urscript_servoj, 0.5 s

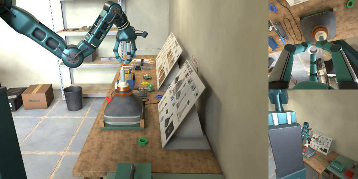R joints 54 40 102 18 -105 162, 400 -383 1056, 0 -1 -100, -91 42 0, 27, tips 0 -15 153, 14 8 153, -29 17 154. Torso joints 707. Base. Camera -634 -834 1332, 87 35 -36, 37 -93 -3
servoj([0.9405, 0.6969, 1.7815, 0.3220, -1.8279, 2.8253])
rq_move(209)
set_thumb([0.000, -0.015, 0.153])
set_index([0.014, 0.008, 0.153])
set_middle([-0.029, 0.017, 0.154])
set_torso([0.707])
set_base([0.000, 0.000, 0.0000])

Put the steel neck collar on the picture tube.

servoj([1.0084, 0.6639, 1.8775, 0.3520, -1.8959, 2.8304])
rq_move(234)
set_thumb([0.000, -0.013, 0.153])
set_index([0.012, 0.007, 0.153])
set_middle([-0.025, 0.015, 0.153])
set_base([0.000, 0.000, -0.0004])
